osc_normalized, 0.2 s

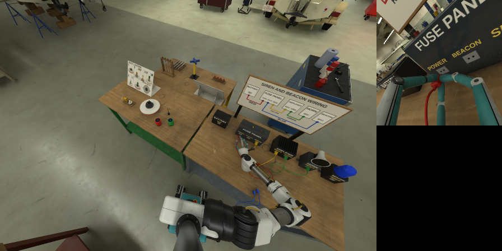R 680 -346 57, 96 11 -25, -20 -34 -92, 7, tips 0 -10 199, 6 3 198, -8 10 199. Base. Camera 43 4 1123, 52 13 -84, 22 -97 -1

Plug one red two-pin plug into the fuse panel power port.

[0.000, 0.000, 0.000, 0.000, 0.000, 0.000, 0.80, 0.000, 0.000, 0.000, 0.000, 0.000, 0.000, 0.000, 0.000, 0.000, 0.000, 0.000, 0.000]
